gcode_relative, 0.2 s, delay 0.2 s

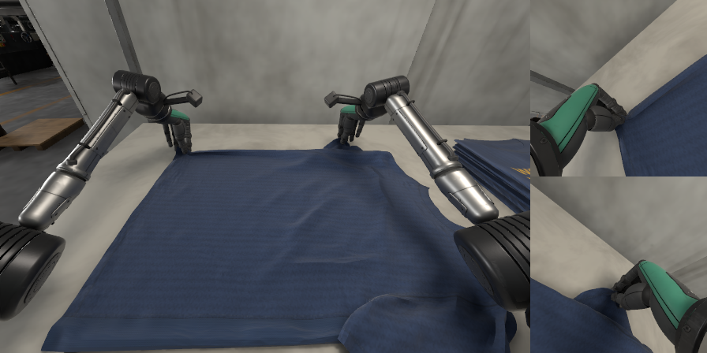R 822 -239 33, 16 -2 -99, 99 -3 16, 0, tips 15 40 125, 22 50 126, 4 48 126, -12 47 122, -27 49 109. L 774 229 26, -1 0 -100, -100 3 1, 0, tips 13 -43 125, 22 -51 126, 1 -50 126, -12 -47 122, -27 -49 110. Base. Head 0 18. Camera 245 0 332, 79 0 -61, 0 -100 0

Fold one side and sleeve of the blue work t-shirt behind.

T1 G91 G1 X12.4 Y-0.9 Z0.8 A0.0 B-2.6 C-0.6 S0.0
